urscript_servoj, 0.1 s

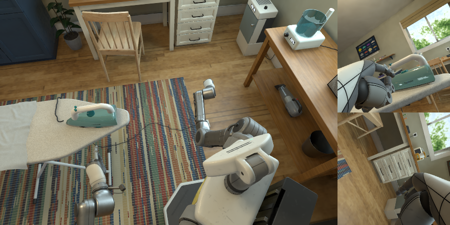R joints 23 4 65 73 -39 -34 -15, 425 -748 642, -22 -53 -82, 77 -61 18, 74, tips 9 -10 133, 16 112 134, 7 47 80, -11 44 71. L joints 21 61 -24 124 -148 29 -132, 574 163 941, 50 -47 -73, -73 23 -65, 0, tips 27 -85 103, 31 -119 131, 5 -44 70, -11 -41 63. Torso joints 667. Camera 125 247 1925, 29 -42 -86, -82 -57 0
servoj([0.4045, 0.0733, 1.1346, 1.2739, -0.6810, -0.5884, -0.2566]) # right
rq_move(74) # right
set_thumb([0.009, -0.010, 0.133]) # right
set_index([0.016, 0.112, 0.134]) # right
set_middle([0.007, 0.047, 0.080]) # right
set_ring([-0.011, 0.044, 0.071]) # right
servoj([0.3629, 1.0686, -0.4211, 2.1597, -2.5763, 0.5078, -2.3007]) # left
rq_move(255) # left
set_thumb([0.027, -0.085, 0.103]) # left
set_index([0.031, -0.119, 0.131]) # left
set_middle([0.005, -0.044, 0.070]) # left
set_ring([-0.011, -0.041, 0.063]) # left
set_torso([0.667])

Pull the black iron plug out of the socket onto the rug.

servoj([0.4033, 0.0725, 1.1339, 1.2761, -0.6795, -0.5897, -0.2572]) # right
rq_move(73) # right
set_ring([-0.011, 0.043, 0.072]) # right
servoj([0.3616, 1.0693, -0.4216, 2.1616, -2.5802, 0.5083, -2.2968]) # left
set_middle([0.006, -0.043, 0.069]) # left
set_torso([0.642])
